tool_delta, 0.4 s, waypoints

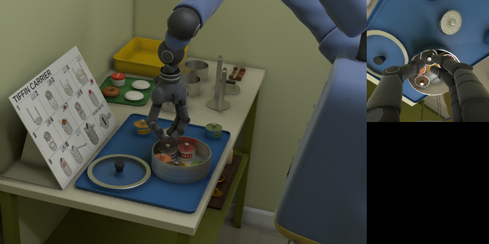R 5 910 1616, 0 100 0, 89 0 46, 12, tips 0 -18 177, 15 17 178, -15 17 178. Camera 1011, 3 47 88, 100 -6 0

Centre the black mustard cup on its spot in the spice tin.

R500500535500500500501t500500500i500499500m500500500
